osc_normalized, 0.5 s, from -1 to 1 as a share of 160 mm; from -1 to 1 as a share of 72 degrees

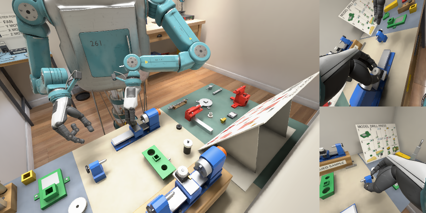R 439 -122 142, 32 56 -76, 87 -50 0, 20, tips 16 23 125, 15 72 125, 7 44 74. L 341 39 81, -1 0 -100, -97 25 1, 25, tips 15 -28 124, 24 -68 125, 6 -67 125. Base. Camera 833 23 503, -77 21 -61, 29 96 -3

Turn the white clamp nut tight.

[0.000, 0.000, 0.000, 0.000, 0.000, 0.000, 0.58, 0.000, 0.000, 0.000, 0.000, 0.000, 0.000, 0.000, 0.000, 0.000, -0.005, -0.003, 0.000, 0.003, 0.002, 0.234, 0.95, 0.005, -0.062, -0.015, -0.002, 0.039, -0.008, 0.000, 0.034, -0.004, 0.000, 0.000, 0.000]
